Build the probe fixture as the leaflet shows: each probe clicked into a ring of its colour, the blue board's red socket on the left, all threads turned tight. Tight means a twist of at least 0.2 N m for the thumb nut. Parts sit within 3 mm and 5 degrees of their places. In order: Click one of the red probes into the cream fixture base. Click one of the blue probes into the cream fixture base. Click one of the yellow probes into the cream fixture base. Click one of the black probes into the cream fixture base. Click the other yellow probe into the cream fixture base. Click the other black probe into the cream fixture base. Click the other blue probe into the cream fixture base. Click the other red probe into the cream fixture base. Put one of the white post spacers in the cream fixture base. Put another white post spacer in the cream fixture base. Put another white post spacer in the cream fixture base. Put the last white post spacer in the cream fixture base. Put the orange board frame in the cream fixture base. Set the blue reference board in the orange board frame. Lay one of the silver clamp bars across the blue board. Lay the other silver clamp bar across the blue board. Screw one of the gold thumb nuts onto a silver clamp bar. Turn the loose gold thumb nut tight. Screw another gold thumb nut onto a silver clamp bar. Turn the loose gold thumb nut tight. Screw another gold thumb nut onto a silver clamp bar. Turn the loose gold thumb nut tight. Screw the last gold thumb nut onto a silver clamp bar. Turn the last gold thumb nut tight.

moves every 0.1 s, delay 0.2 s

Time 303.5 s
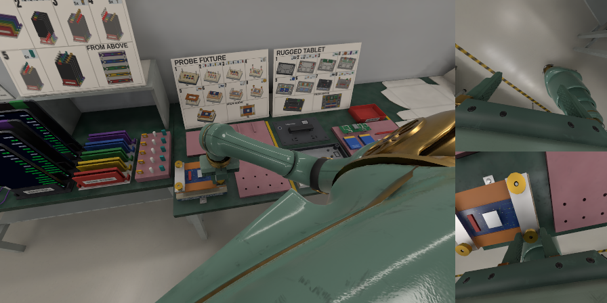C554 R495641321500600500593500536034e563604306 L365609211499600501579500562110e388512157 E462553

R500499500500442500500
R500500499500442500500e500500500
R500500500500442500500
R500500500500442499500e499500500
R500499500500442499500
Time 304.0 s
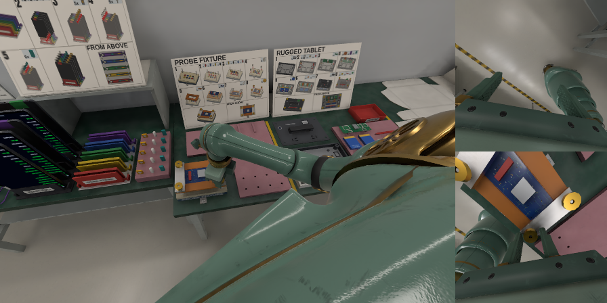C554 R495641320500600500517500599034e564603307 L366609211499600501579500562110e388512157 E462553

R500499499500442500500e500500501
R501500500500442500500
R501500500500442500500e501500500
R500499501500443500500
R500500500500443500500e500499500
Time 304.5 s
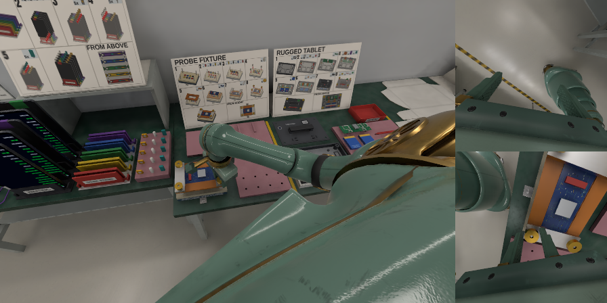C554 R495641320500600500423500564034e564603308 L366609211499600501579500562110e388512157 E462553

R500500500500442500500
R500500499500442500500e501500500
R500499500500442500500
R500500500500442500500e501500500
R501500500500442500500
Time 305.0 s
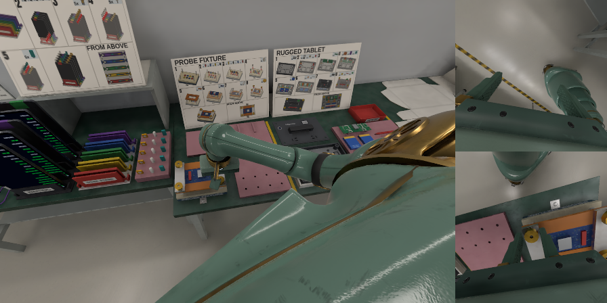C554 R495641320500600500406500466034e564602308 L365609211499600501579500562110e388512157 E462553

R501500499500443500500e501500500
R500499500500445500500
R500499500500459500500e500500500
R500499500500476500466
R500500500500489500500
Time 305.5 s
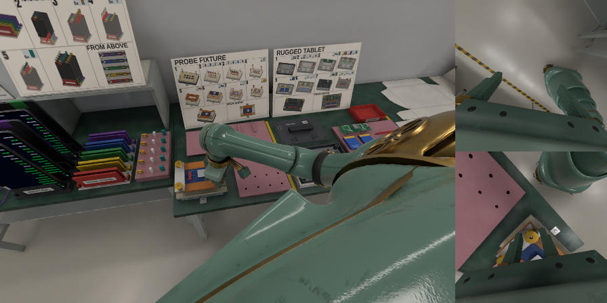C554 R495641320500600500473501404034e564602309 L366609211499600501579500562110e388512157 E462553

hold
hold
hold
hold
R500500500500525500500
R500500500500549500500e500502497
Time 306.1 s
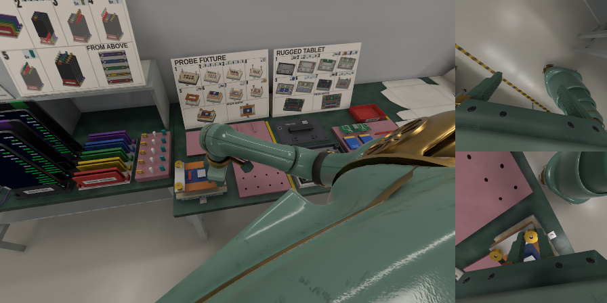C554 R495641320500600500482500402024e564602309 L365609211499600501579500562110e388512157 E462553

R500500500500560500500
R501500501500561501500e500502497
R501500501500561501500
R501500501500561500500e499502497
R501500501500561500500
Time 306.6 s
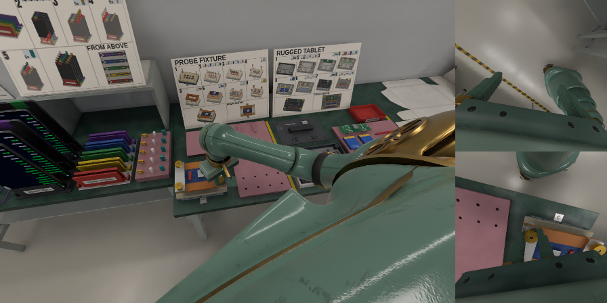C554 R495641320500600500408500461024e565602309 L366609211499600501579500562110e388512157 E462553

R501500501500561500500e499502497
R501500501500561500500
R501500501500560500500e499502497
R501500501500562500500
R502500501500561500500e500502497
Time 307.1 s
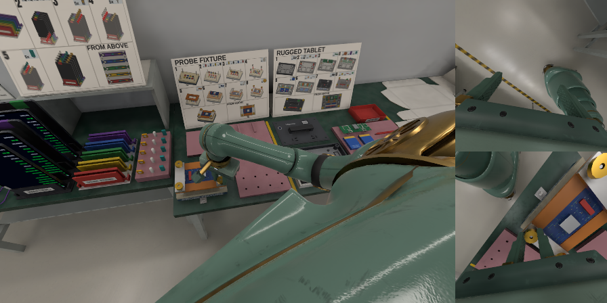C554 R495641320500600500423500564024e564603307 L366609211499600501579500562110e388512157 E462553

R502500501500560500500
R502500500500562500500e500502497
R502500500500562500500
R502500500500561500500e499502497
R502500500500560500500
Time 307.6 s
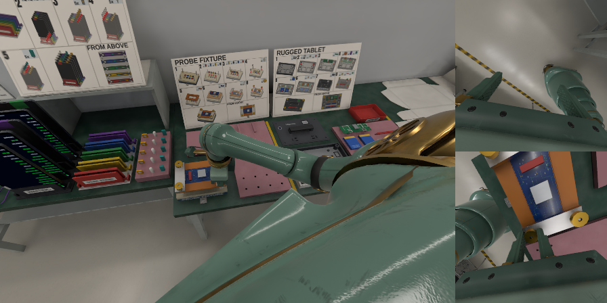C554 R495641320500600500523500597024e564604306 L366609211499600501579500562110e389512157 E462553

R502500500500559500500e500502497
R502500500500548500500
R502500500500538500500
R502500499500531500500e500501498
R502500499500530500500
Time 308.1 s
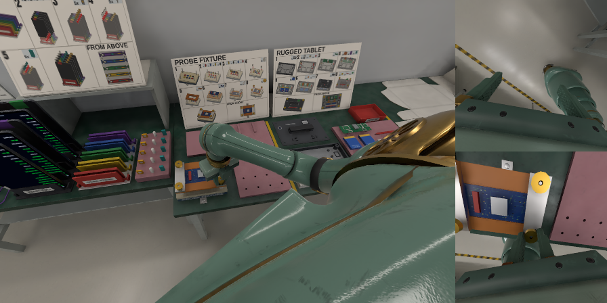C554 R495641320500600500591500541024e563604306 L366609211499600501579500562110e389512157 E462553

R502500499500530500500
R501500499500528500500e500501498
R501500499500518500500
R501500499500508500500
hold
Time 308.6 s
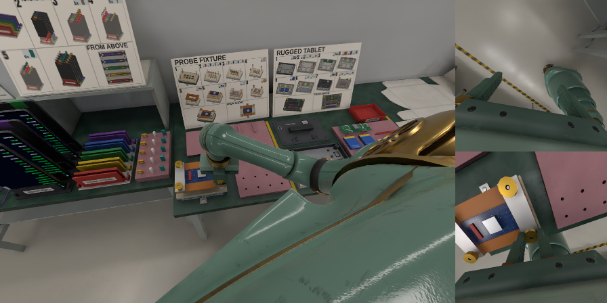C554 R495641320500600500600500495024e563605305 L365609211499600501579500562110e388512157 E462553

hold
R501500499500506500500
R501500499500510500500
R501500499500508500500
hold
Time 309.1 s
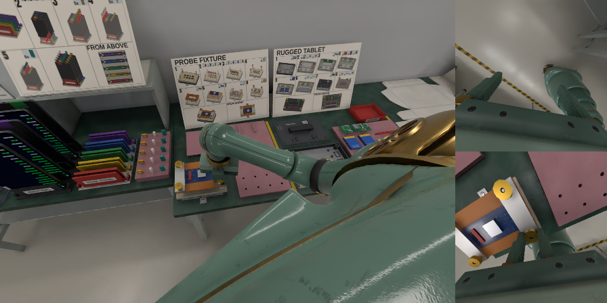C554 R495641320500600500599500486024e563605305 L366609211499600501579500562110e388512157 E462553

hold
R501500500500501500511
R501499500500499500500
R501493500500496500500e502494509
R500484500500492500503e504485522
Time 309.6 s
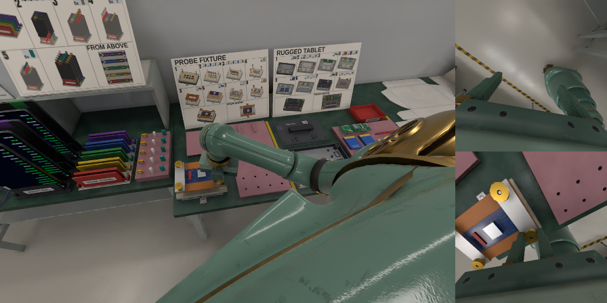C554 R495641321500600500599500484035e563605305 L366609211499600501579500562110e388512157 E462553

R499473500500488500500e504475535
R500464500500485500507e504465543
R501455502500483500500e503454549
R505451505499483500507e504448546
R513455514499483500500e512454533
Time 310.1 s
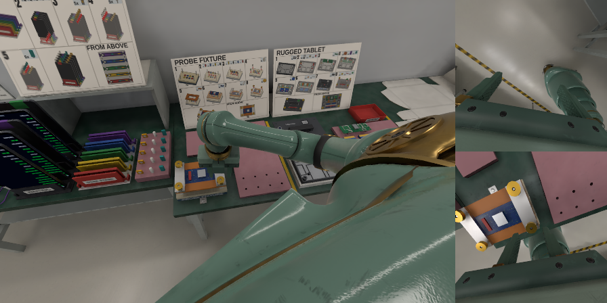C554 R495627321500600501600500506045e565590323 L365609211499600501579500562110e388512157 E462553

R522464523499483500506e521466516
R530478531499483500500e529480502
R533491534499483499500e531490493
R529501530500483499500
R521505523500484499500
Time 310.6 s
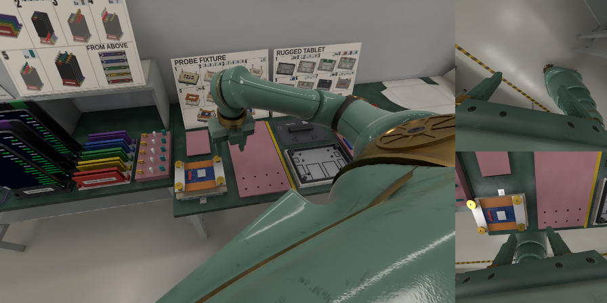C554 R506612333500600500593500535058e576575330 L365609211499600501579500562110e388512157 E462553

R511508513500486500500
R504507505500489500503
R501505500501494500500
hold
hold
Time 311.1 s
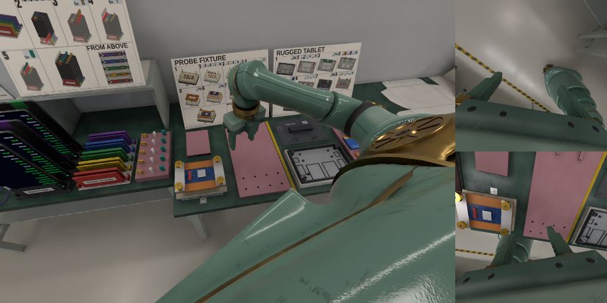C554 R512615339500600500584500555061e581577326 L365609211499600501579500562110e388512157 E462553

hold
hold
hold
hold
hold
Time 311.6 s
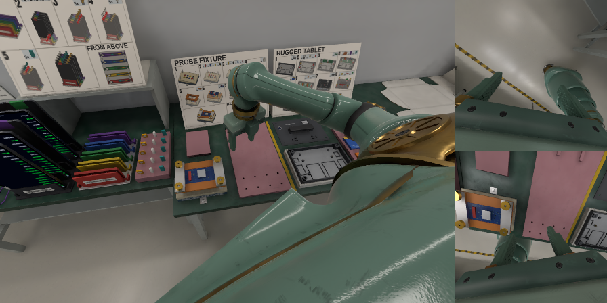C554 R512615339500600500584500555061e581577326 L365609211499600501579500562110e388512157 E462553

hold
hold
hold
hold
hold
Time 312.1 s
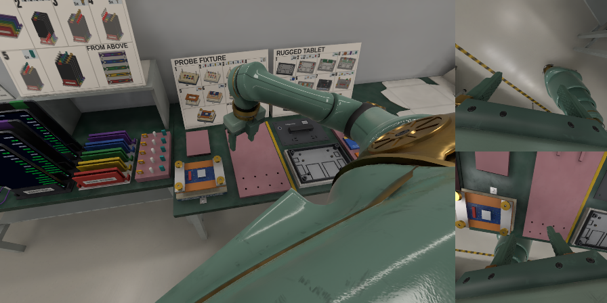C554 R512615339500600500584500555061e581577326 L365609211499600501579500562110e388512157 E462553

done
